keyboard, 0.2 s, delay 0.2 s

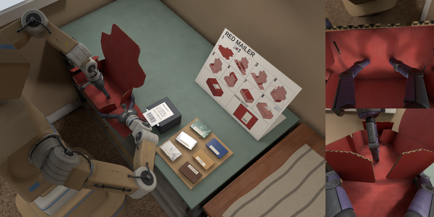R -227 1210 795, -58 26 77, 80 0 60, 126, tips 0 -90 135, 0 90 136. L -286 1206 855, 13 99 9, -63 1 78, 45, tips 0 31 146, 0 -31 146. Base. Camera 1985, 0 84 53, 100 0 0

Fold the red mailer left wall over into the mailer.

R> r4 i1 thumb 0 6 2 index 0 -5 -1 L> x15 index 0 1 0
